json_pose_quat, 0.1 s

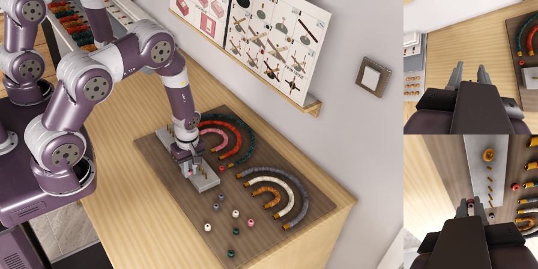R 411 -143 76, 1 -1 -100, 100 0 1, 18. L 483 300 203, 67 18 -72, -18 -90 -39, 36. Base. Camera 36 -864 973, 37 64 -67, 86 -50 0
{"right": {"position": [0.411, -0.143, 0.076], "rotation": [0.007, 0.706, 0.708, 0.000], "gripper": 0.018}, "left": {"position": [0.483, 0.300, 0.203], "rotation": [0.156, -0.913, 0.158, -0.342], "gripper": 0.036}, "base": [0.000, 0.000, 0.000]}

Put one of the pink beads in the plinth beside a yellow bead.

{"right": {"position": [0.425, -0.090, 0.084], "rotation": [0.004, 0.706, 0.708, 0.003], "gripper": 0.012}}
